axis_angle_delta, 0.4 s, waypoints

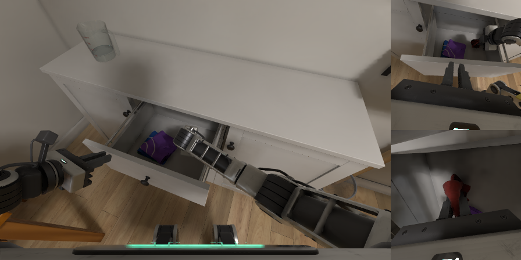R 481 14 644, 48 -8 -87, -86 15 -49, 15. L 320 265 827, 65 -36 -67, -49 -87 0, 12. Base. Head 0 54. Camera 113 0 1251, 58 0 -81, 0 -100 0

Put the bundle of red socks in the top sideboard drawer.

right position: 0.5 -0.2 -1.4; rotation: -0.25 -0.83 -0.50 1.0; gripper: 1.1
base: 0.0 0.0 0.0
